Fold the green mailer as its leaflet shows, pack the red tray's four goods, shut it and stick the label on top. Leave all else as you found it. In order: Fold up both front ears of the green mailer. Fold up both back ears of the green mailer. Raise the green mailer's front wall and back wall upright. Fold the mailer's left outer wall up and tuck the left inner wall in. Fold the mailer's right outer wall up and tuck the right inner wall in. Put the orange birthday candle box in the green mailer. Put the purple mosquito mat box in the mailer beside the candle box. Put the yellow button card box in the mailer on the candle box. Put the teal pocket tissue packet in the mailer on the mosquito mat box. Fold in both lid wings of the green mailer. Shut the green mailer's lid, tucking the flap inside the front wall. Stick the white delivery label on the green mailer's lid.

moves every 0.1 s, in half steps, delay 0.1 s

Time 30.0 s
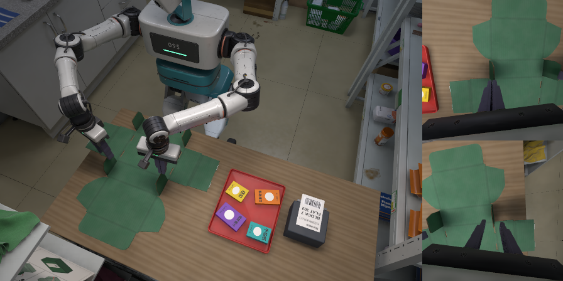C557 R398730385506600496424507565048e369668458 L452731369492600502402492519013e525668402

R512494514504566503540 L512496583501444497522e533472509
R513496511504566503540 L512496583501442497500
R513496511505564502500 L513496584503442496500
R514496513504564500500 L513498584503444498500
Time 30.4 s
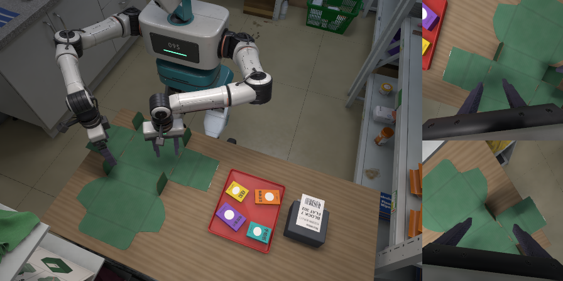C557 R401729388502600497469503595128e370665458 L455730390495600498404494472056e533661405

R516498512503566501500 L513498584502444499500
R522504511504564503500 L512498583501442497500
R540526503503554501500 L507508578501444497500e493474508
R557550496500542500500 L502524572502448499500e482480505
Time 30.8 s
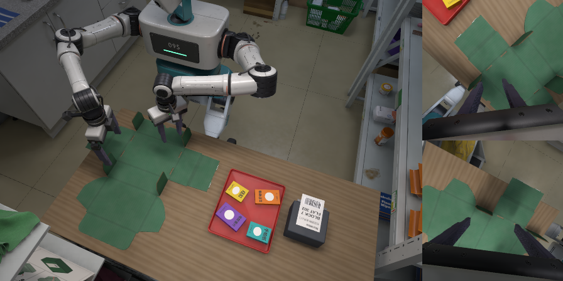C557 R405729390500600500512500599128e371664458 L458730406497600496421495439056e535657406

R555576492500528500500 L493546561501452502500e472494499
R542588493500518500500 L485566552501456502500e462508494
R524580494 L481574545499458503500e455516493
R510562497 L481572540499464503500e455518493
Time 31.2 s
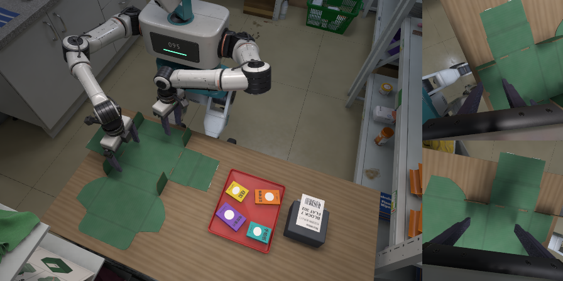C557 R416744389500600500535500594128e377669453 L456739420498600495448495415056e529655406

R502552499 L488558523499478503500
R500546500 L496540505
R500538500500500500500 L499520498
R500540500
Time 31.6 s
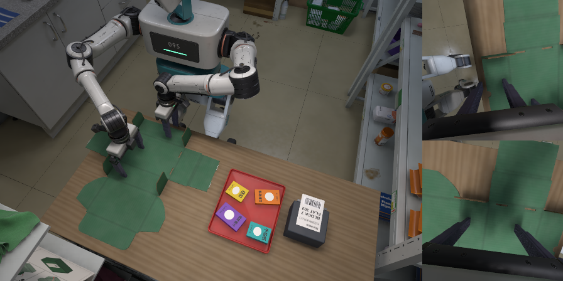C557 R417753389500600500536500593128e378674452 L454752425498600494464493407056e521660405

L497502495
hold
L499502494
L499504489
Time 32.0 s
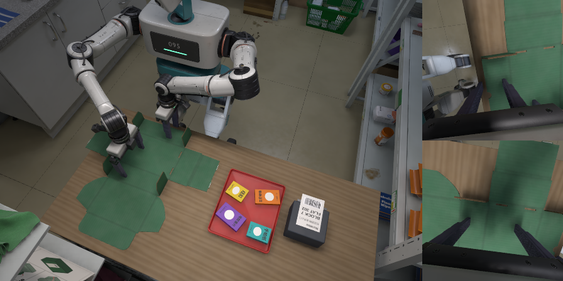C557 R417753389500600500536500593128e378674452 L454752425498600494464493407056e521660405

L495506482
L492506473502498499500
L488504466500498500500
L491498475
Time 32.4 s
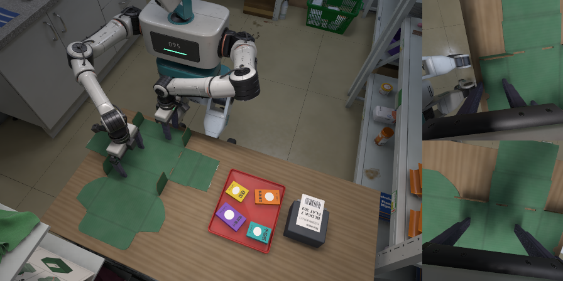C557 R417753389500600500536500593128e378674452 L453753423498600495464495407057e522661404

L492492477
L491484480
L490476478
L489468476
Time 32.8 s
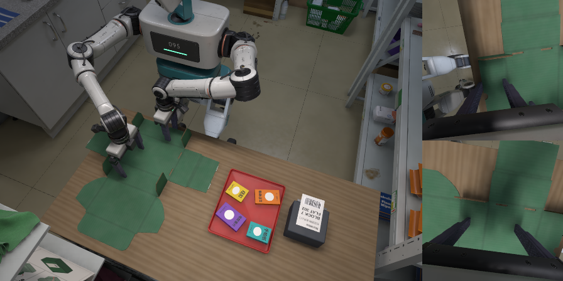C557 R417753388500600500536500593128e378674451 L453751422499600496464496407058e522660404

L487462473
L482456464
L482456464
L495472491491498505500
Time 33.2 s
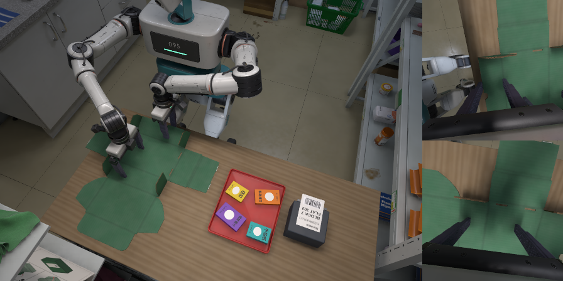C557 R417753388500600500537500593128e378674451 L452744420499600496464496407058e523658405

L506498524488498507500e506474510
L512540534487500505500
L509568520490500503500
L505554509497500502500
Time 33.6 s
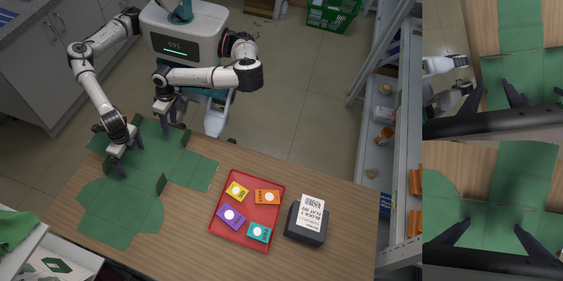C557 R417753388500600500537500593128e378674451 L453745423496599488464487407056e522656406

hold
hold
L498502497
L497502495
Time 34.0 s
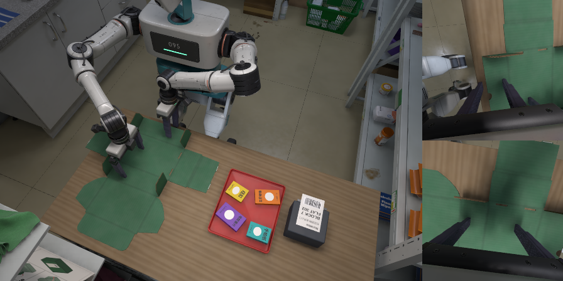C557 R417753388500600500537500593128e378674451 L454750424495599487465486408056e522657406

L494500481
L491496468500502500500
L488480466
L487464464500500500500
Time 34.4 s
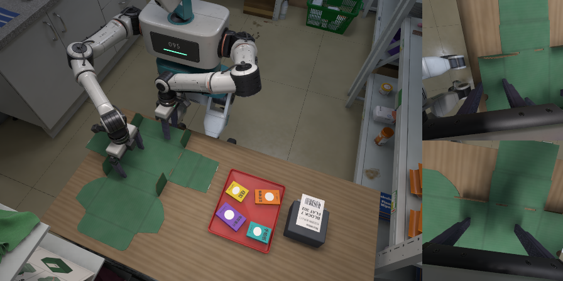C557 R417753388500600500537500593128e378674451 L453749421495599488464487408058e522657405

L482460451502500499500
L478470441503500498482
R503540505 L476488440503498498500
L482508451506498499464
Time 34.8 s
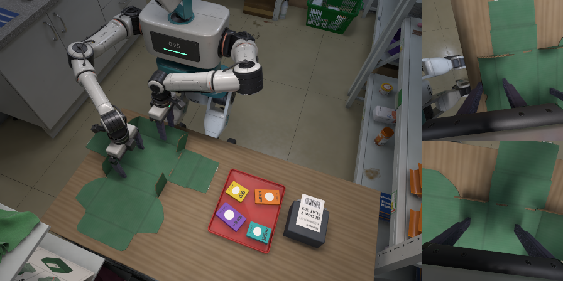C557 R417753388500600500537500593128e378674451 L450740414497600493463492407057e524656406

L489528472510500497500
L497544486509500495475
L499556494e485522494
L501558497e488520495
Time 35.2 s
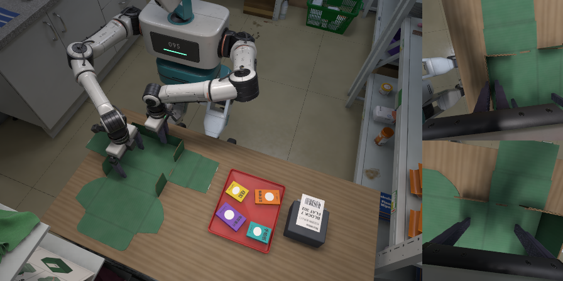C557 R417753388500600500537500593128e378674451 L448746410500600500463500407013e521661404

L500546500500500500500e495516496
L501532502502500499487
L500524500
L498526497
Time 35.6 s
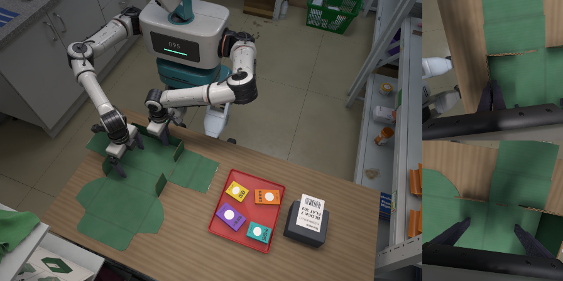C557 R417753388500600500537500593128e378674451 L449752411500600499463499407003e520664403

L498528497
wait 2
R501504502
R498472492500500500500
R479458462
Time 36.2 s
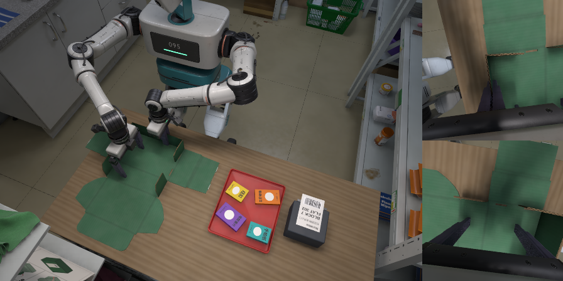C557 R417750388500600500537500593128e379673451 L449752411500600500463500407003e520664404

R458464437500500500496 L497528495500498500500
R442484441
R435492461500500500460
R427496497498500501460
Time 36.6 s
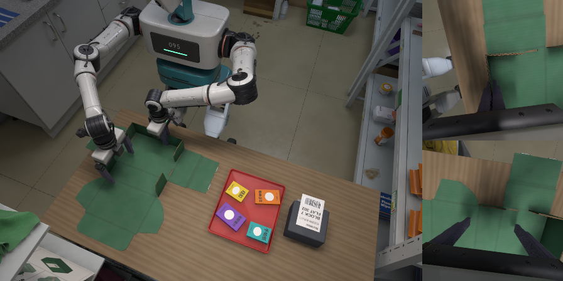C557 R407745378500600501537499593126e385674449 L449752411500600500463500407003e520664404

R430500526498500501471
R454502524
hold
hold
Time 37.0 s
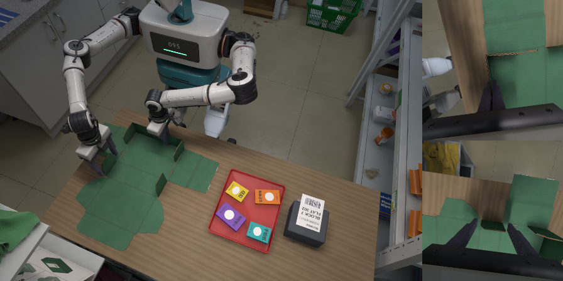C557 R396744381500600499537501593087e375673453 L449752411500600500463500407003e520664403

hold
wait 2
R498506497
R496508493
hold
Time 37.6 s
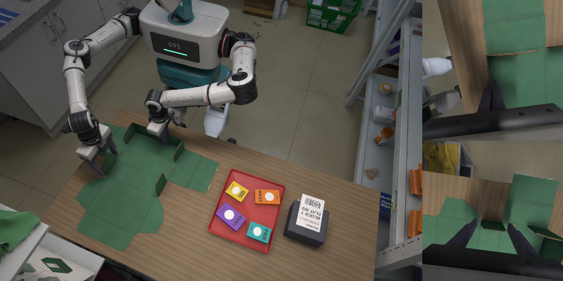C557 R396744381500600500537501593087e375673453 L449752411500600500463500407003e520664403

R498506497
hold
hold
R504504516
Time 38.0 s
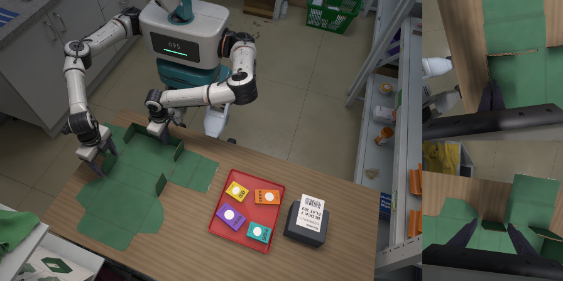C557 R396745381500600500537501593087e376674453 L449752411500600500463500407003e520664403

R510502531e471482521
R508496527
R509490520
R510486522
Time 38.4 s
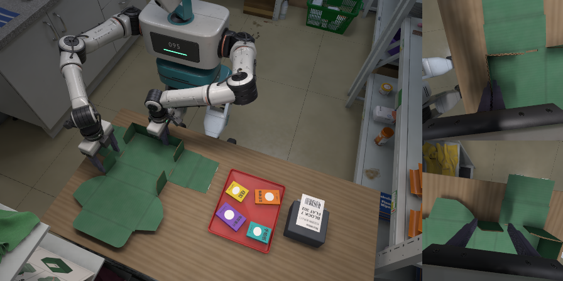C557 R397743385499600498537502593088e371671456 L449752411500600500463500407003e520664403

R513480527 L497528495
R516478537
R520480544
R521484550
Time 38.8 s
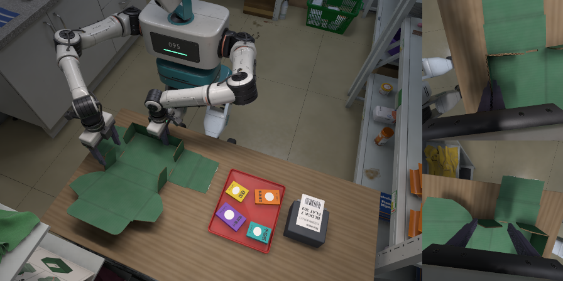C557 R400736391499600497537504593088e367665460 L449752411500600500463500407003e520664403

R523490554
R527500556
R527510556508500498495
R521520546
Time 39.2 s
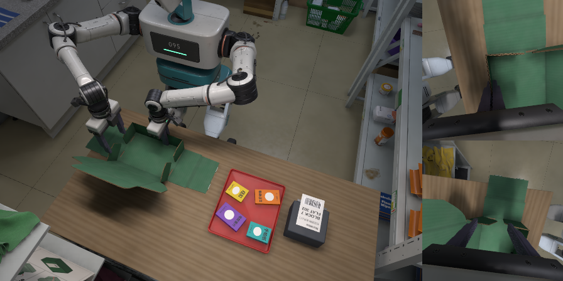C557 R404733401499600497537503593087e363663464 L449752411500600500463500407003e520664403

R515526531505498497487
R510530517
R505530509505500497488
R502534508
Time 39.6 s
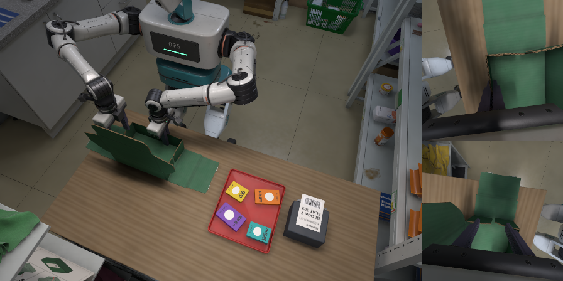C557 R407735408500600498537502593062e361663467 L449752411501600501463501407003e520664403

R498534501
R497536499
R497536499503500501509
hold
hold
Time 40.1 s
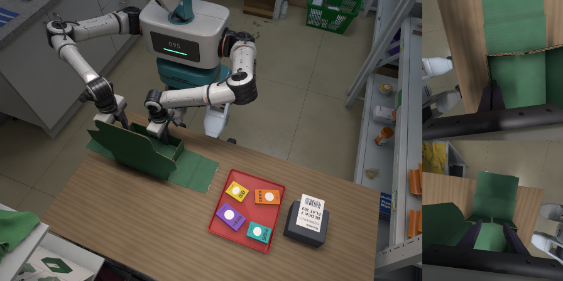C557 R407735408500600499537501593061e361663467 L449752411501600501463501407003e520664403

hold
hold
hold
hold
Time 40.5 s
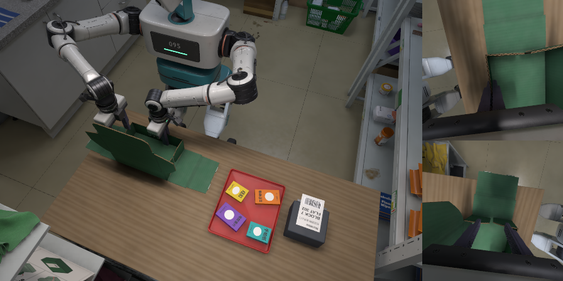C557 R407735408500600498537502593069e361663467 L449752411500600500463500407003e520664403

hold
L498512497500500500510
L498500497500500500520
L498496497
hold
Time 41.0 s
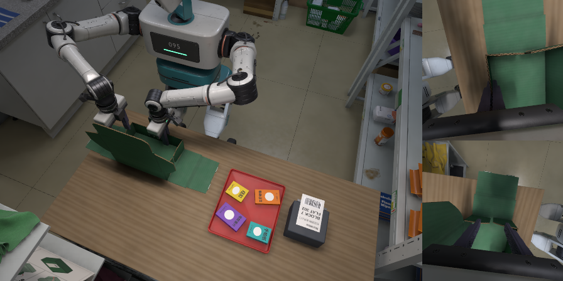C557 R407735408500600498537502593069e360663467 L449752411500600500463500407009e520664403

hold
L498494497
L497456495
L500414496502500499540
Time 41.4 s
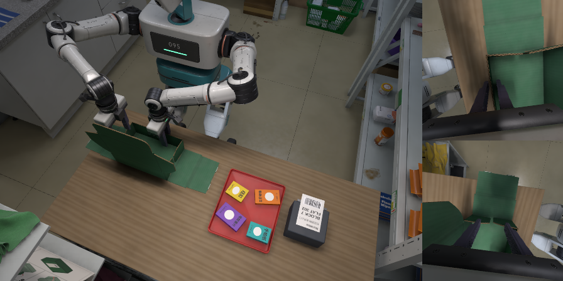C557 R407735408500600498537502593069e360663467 L449747411500600499463499407023e521661404

L503400494502500499540
L513410486502500499540
L540448461e549478509
L569484439
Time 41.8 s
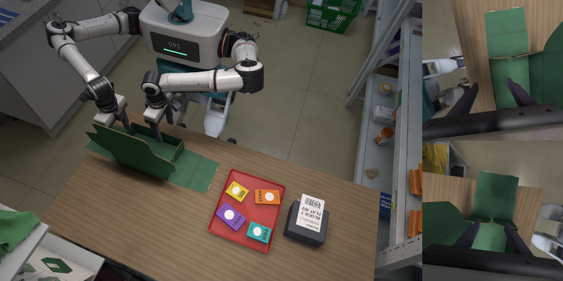C557 R407735408500600498537502593069e360663467 L453729407500600500463500407084e528654407

L584502428
L585506427
L585510427
L584516428e569518512
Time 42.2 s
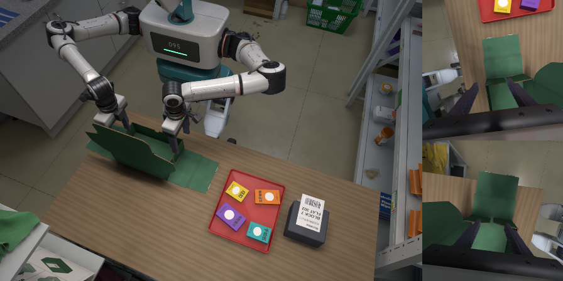C557 R407735408500600498537502593069e360663467 L472729392500600500463500407084e545658408

L581532432e560520512
L576544435
L575554437
L575556437
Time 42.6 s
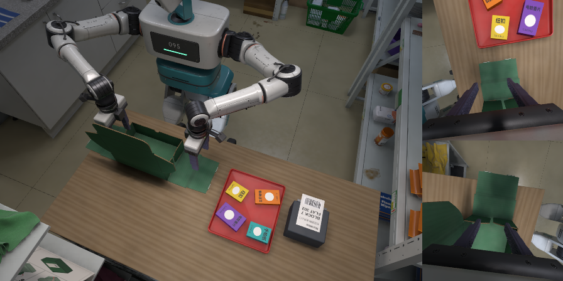C557 R407735408500600498537502593069e360663467 L490737379500600500463500407084e557664411

L568558441
L557558450
L532560471
L509556488
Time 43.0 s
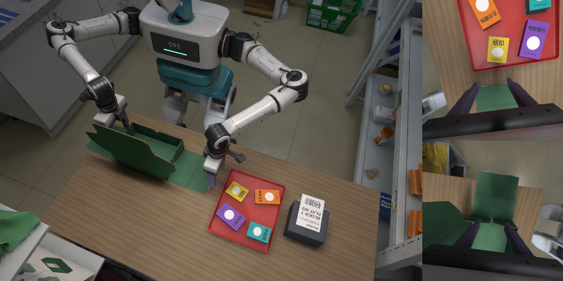C557 R407735408500600498537502593069e360663467 L503749370500600500463500407084e563671412

L498536497
hold
hold
R497544502 L488504502
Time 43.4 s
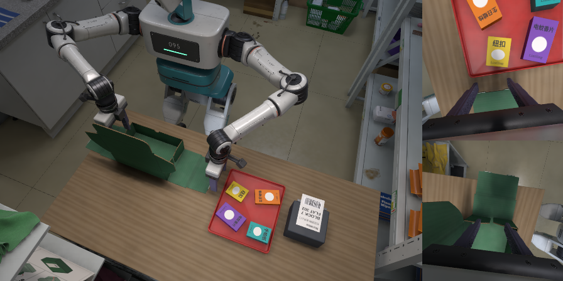C557 R407735408500600498537502593069e360663467 L503753369500600500463500407084e563673411

R497550504 L477504508e488492495
L474504507e488492495
L478504506e488494495
L476504506e494500497
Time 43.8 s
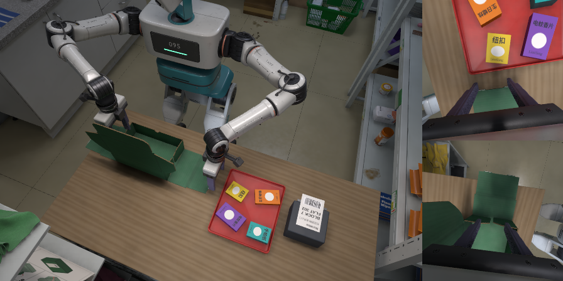C557 R407735408500600498537502593068e360663467 L501753370502600499463500407084e561672411

L478502506e496504497
R499550503 L478498506
R497550504 L476494506
R497550504 L478486506
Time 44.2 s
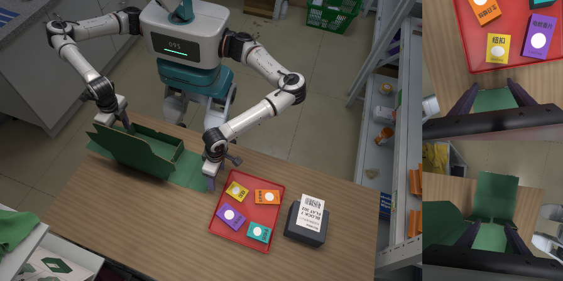C557 R408735408499600498537502593068e360663467 L501753370503600498463500407084e560671410

L476482506
L476478506
L473474506
L470472508
